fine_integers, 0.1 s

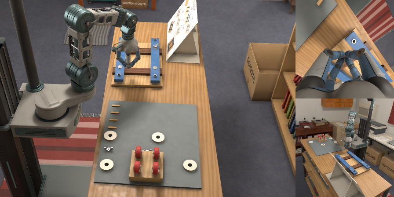R 395 296 131, 0 -1 -100, -7 100 -1, 8, tips 0 -13 157, 14 0 157, 0 14 157, -15 0 157. Base. Camera 514 -1280 1308, -1 75 -67, 100 3 2
39494,29637,13089,1039,-31385,128,756,0,-1296,15729,1381,0,15717,0,1360,15720,-1485,0,15695,0,0,0

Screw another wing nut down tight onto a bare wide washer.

36252,34519,13699,4224,-31085,10,0,0,-1009,15604,863,0,15522,0,835,15497,-1093,0,15519,-4,0,2
